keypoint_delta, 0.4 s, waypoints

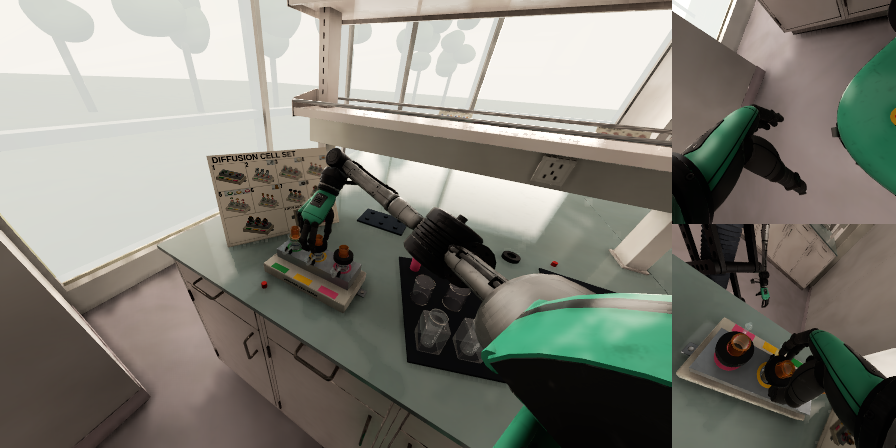R -28 378 490, -1 100 1, -57 0 -82, 51, tips 15 13 124, 24 80 125, 7 80 125, -10 41 66, -21 39 59. L -311 924 -183, -7 98 -20, 47 -14 -87, 96, tips 15 12 123, 21 -106 124, 4 -106 125, -13 -107 122, -28 -104 102. Base. Head -32 28. Camera 1343, 3 54 84, 100 -5 0

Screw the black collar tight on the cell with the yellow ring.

R498501500509500458493500541t501516498i499492499m499492498r500500497l500500498 L500500500 B500500500
